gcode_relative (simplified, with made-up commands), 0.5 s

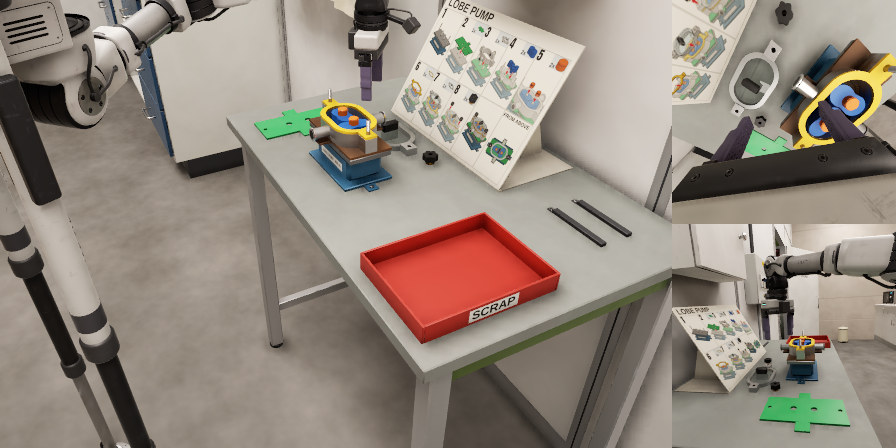R 791 -169 153, 1 0 -100, -87 -49 -1, 92. Camera -76 -941 633, 56 58 -58, 70 -71 -3

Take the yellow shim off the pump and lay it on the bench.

G91 G1 X-73.8 Y-10.4 Z36.4 A-0.3 B0.2 C-42.2 S102.8
